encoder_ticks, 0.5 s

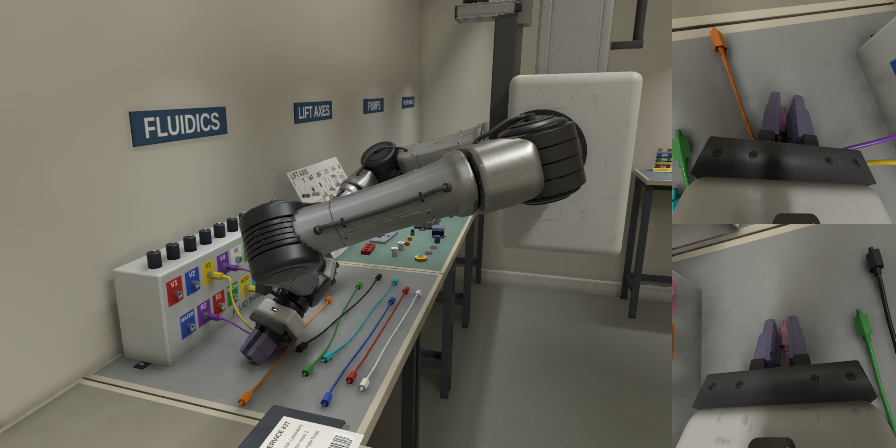R joints 79 11 -122 73 69 -107 -19, 536 -188 22, -1 -82 -57, -100 1 0, 13. L joints 74 26 -116 96 40 -107 -32, 516 236 22, 34 75 -57, 91 -41 0, 13. Torso joints 401. Base. Camera 52 976 494, 35 -90 -25, -93 -36 -2
2943,2169,665,2882,2829,836,1828,13,2894,2341,731,3136,2506,829,1685,13,401,0,0,2048

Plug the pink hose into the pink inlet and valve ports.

2943,2171,664,2885,2828,836,1830,0,2900,2299,734,3069,2621,799,1766,28,401,0,0,2048
